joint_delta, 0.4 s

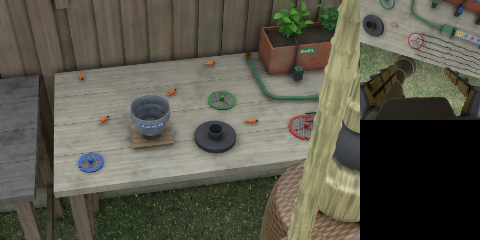R joints 45 4 30 99 0 47 -45, 393 -359 353, 0 0 -100, 0 -100 0, 132. Torso joints 420. Camera -471 724 1316, 64 -36 -68, -49 -87 -1

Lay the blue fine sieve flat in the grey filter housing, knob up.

R487497503505500496508460
